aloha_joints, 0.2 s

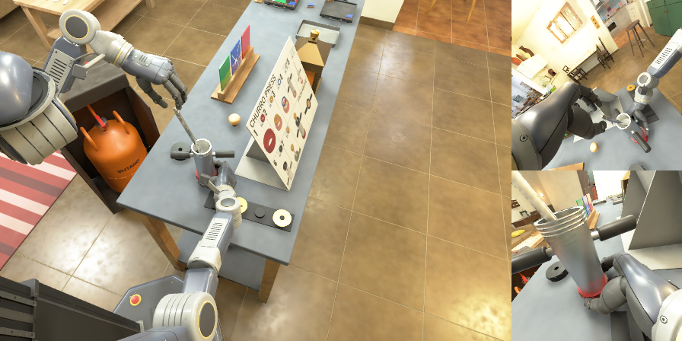R joints -39 40 -38 27 106 -25 -30, 351 341 19, -48 61 -63, 76 64 4, 59, tips 16 12 124, 24 87 128, 6 86 125, -10 43 56, -22 42 51. L joints -59 -48 120 118 101 -93 -41, 298 379 321, 25 -15 -96, -82 48 -29, 28, tips 15 -25 124, 23 -69 125, 6 -68 125, -10 -40 66, -21 -39 60. Torso joints 713. Base. Camera 309 -202 874, 19 50 -84, 95 -31 3
[-1.023, -0.840, 2.098, 2.054, 1.756, -1.619, -0.712, 0.30, 0.015, -0.025, 0.124, 0.023, -0.069, 0.125, 0.006, -0.068, 0.125, -0.010, -0.040, 0.066, -0.021, -0.039, 0.060, -0.688, 0.702, -0.658, 0.466, 1.848, -0.430, -0.532, 0.62, 0.016, 0.012, 0.124, 0.024, 0.087, 0.128, 0.006, 0.086, 0.125, -0.010, 0.043, 0.056, -0.022, 0.042, 0.051, 0.713, 0.000, 0.000, 0.000]

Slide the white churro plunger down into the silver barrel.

[-1.049, -0.826, 2.058, 2.018, 1.732, -1.621, -0.770, 0.22, 0.015, -0.029, 0.124, 0.023, -0.065, 0.125, 0.006, -0.063, 0.125, -0.010, -0.040, 0.067, -0.021, -0.039, 0.060, -0.686, 0.700, -0.659, 0.470, 1.847, -0.430, -0.531, 0.46, 0.017, 0.048, 0.115, 0.023, 0.078, 0.128, 0.006, 0.058, 0.118, -0.011, 0.042, 0.056, -0.021, 0.041, 0.052, 0.713, 0.000, 0.000, 0.000]
